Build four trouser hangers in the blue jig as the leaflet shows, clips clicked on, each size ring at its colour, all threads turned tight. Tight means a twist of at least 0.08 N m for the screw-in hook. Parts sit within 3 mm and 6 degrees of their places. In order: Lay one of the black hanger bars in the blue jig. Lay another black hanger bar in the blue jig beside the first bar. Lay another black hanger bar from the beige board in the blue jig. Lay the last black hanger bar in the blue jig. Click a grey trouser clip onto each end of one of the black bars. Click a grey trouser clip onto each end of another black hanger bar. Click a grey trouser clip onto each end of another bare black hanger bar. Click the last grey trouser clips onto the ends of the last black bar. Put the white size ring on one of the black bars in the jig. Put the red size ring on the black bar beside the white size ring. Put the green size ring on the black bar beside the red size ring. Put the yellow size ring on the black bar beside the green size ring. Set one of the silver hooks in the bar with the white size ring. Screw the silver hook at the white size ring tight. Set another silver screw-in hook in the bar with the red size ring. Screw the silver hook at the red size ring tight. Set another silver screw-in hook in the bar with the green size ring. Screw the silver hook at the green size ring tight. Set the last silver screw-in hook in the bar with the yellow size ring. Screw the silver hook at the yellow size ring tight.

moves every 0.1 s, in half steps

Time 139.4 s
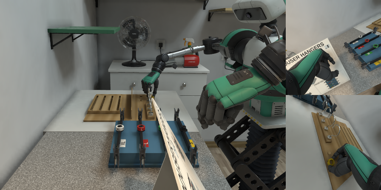C518 R513600561501600500432501427012t515527624i515564625m506544571r490540563l479539557e603535614 L536552364496596526600504501012t515472624i515434625m507457574r490459566l479460559e643531361

R503472494m500500497r500500497l500500498
R521462475m500500497r500501498l500500498
R542458451
R559456434
R565452423t501506499i501495499r499501499
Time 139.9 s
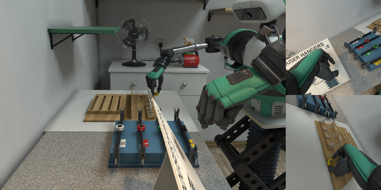C518 R521591553500600500432500427013t515526624i515565625m506544567r491541560l479540553e607533614 L536552364496596526600504501012t515472624i515434625m507457574r490459566l479460559e643531361

R562454416t501508499i501493499m500500499l500501500
R557460411i501492498m500501498r499501498l500501499
R550468404t500509498i501491498m500501497r500501498l500501498
R543474398t500510497i501489497r500501498
R534484392t501511497i502489497m500500498r500501498e425514486
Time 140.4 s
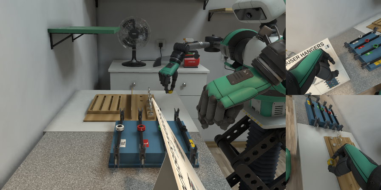C518 R534582532500600501432501427013t515527624i515565625m507545564r490542558l478541552e604533614 L536552364496596526600504501012t515472624i515434625m507457574r490459566l479460559e643531361

R529492389e405512474
R523496388t501509498i502491497e391512462
R521498388t500505499i501494498e386514448
R519498388t500504499i500496499m500500502r500500501l500500501e384514434
R519500386r500499502
